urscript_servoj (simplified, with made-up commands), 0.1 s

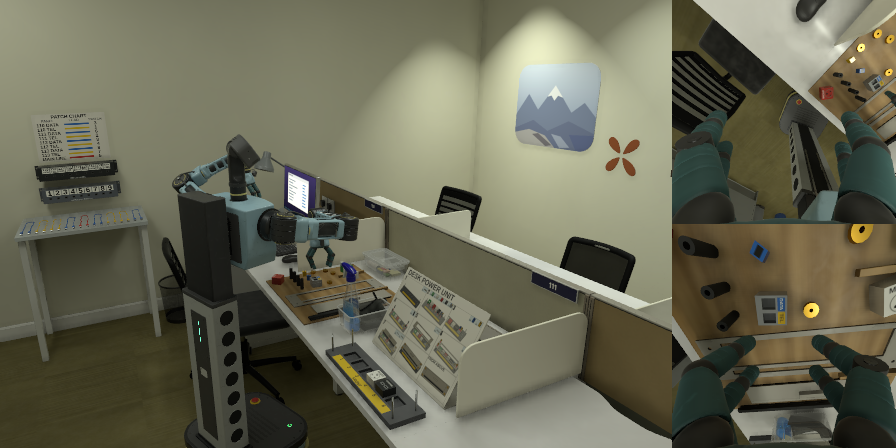R joints 80 15 -91 88 82 -95 100, 438 -25 866, -7 -13 -99, 89 -45 0, 56, tips 18 -36 131, 19 36 131, -19 36 131, -19 -36 131. L joints 149 83 -111 126 -61 116 -22, 310 324 1126, 0 1 -100, 34 -94 -1, 112, tips 19 66 131, 19 -66 131, -19 -66 131, -19 66 131. Torso joints 671. Base. Camera -986 -1552 1672, 68 68 -28, 70 -71 -2
right: servoj([1.3900, 0.2646, -1.5823, 1.5389, 1.4256, -1.6499, 1.7445])
right: rq_move(127)
right: set_thumb([0.018, -0.036, 0.131])
right: set_index([0.019, 0.036, 0.131])
right: set_middle([-0.019, 0.036, 0.131])
right: set_ring([-0.019, -0.036, 0.131])
left: servoj([2.5945, 1.4506, -1.9338, 2.2013, -1.0693, 2.0189, -0.3795])
left: rq_move(0)
left: set_thumb([0.019, 0.066, 0.131])
left: set_index([0.019, -0.066, 0.131])
left: set_middle([-0.019, -0.066, 0.131])
left: set_ring([-0.019, 0.066, 0.131])
set_torso([0.671])
set_base([0.000, 0.000, 0.0000])

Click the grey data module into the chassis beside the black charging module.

right: servoj([1.3403, 0.1516, -1.6207, 1.4236, 1.3791, -1.5891, 1.7567])
left: servoj([2.5949, 1.4485, -1.9332, 2.2007, -1.0664, 2.0182, -0.3776])
set_base([0.000, 0.000, 0.0002])
